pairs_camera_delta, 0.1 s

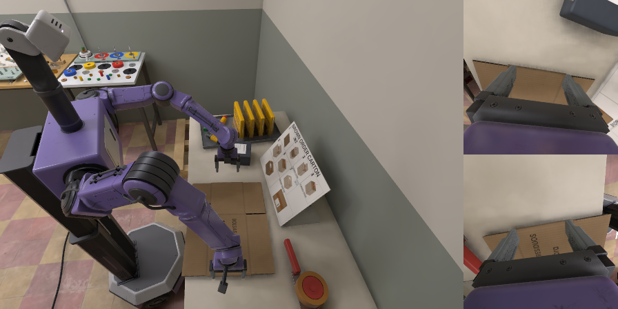R -13 426 804, -1 74 67, -100 1 -2, 94. L -21 73 1146, -1 75 66, 100 -1 2, 94. Base. Camera 961, 1 -69 -72

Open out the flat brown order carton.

R: position x=+0 y=+0 z=+0 | L: position x=+1 y=+0 z=+1 rotation rx=-0.1 ry=-0.1 rz=-0.1 | base forward=+0 left=+0 turn_left=+0.0
